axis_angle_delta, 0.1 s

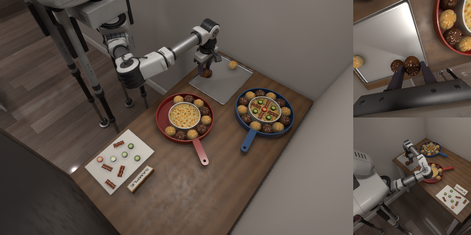R 640 189 103, 1 0 -100, -11 -99 0, 43. Camera 1032 -456 830, -36 40 -84, 75 66 0

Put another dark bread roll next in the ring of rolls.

position: 0.4 -5.7 -0.1; rotation: -0.05 0.01 1.00 9.5; gripper: 4.2
